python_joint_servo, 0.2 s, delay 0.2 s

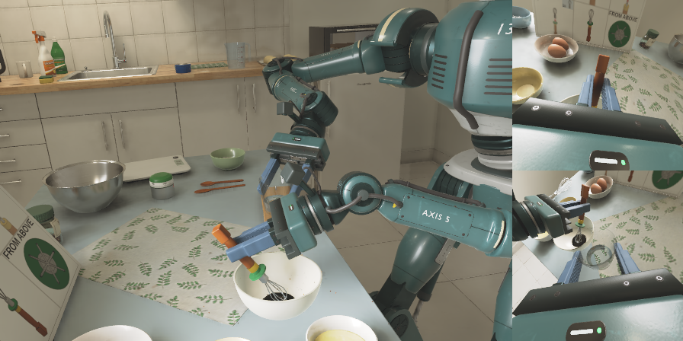R joints 68 57 -88 129 20 -55 -112, 489 -134 139, 76 32 -57, 39 -92 1, 57. L joints 38 5 -43 82 11 -42 19, 637 -44 110, 80 -46 -39, -50 -87 0, 16. Torso joints 332. Base. Camera 918 473 450, -50 -79 -34, -83 55 -5
right.servo_j([1.191, 0.996, -1.528, 2.251, 0.356, -0.958, -1.948])
right.gripper.move(0.057)
left.servo_j([0.660, 0.094, -0.744, 1.433, 0.195, -0.731, 0.331])
left.gripper.move(0.016)
torso.move(0.332)
base.move(0.000, 0.000, 0.000)

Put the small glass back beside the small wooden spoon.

right.servo_j([1.184, 1.133, -1.517, 2.263, 0.374, -0.893, -1.957])
right.gripper.move(0.048)
left.servo_j([0.718, 0.093, -0.727, 1.498, 0.234, -0.842, 0.328])
left.gripper.move(0.000)
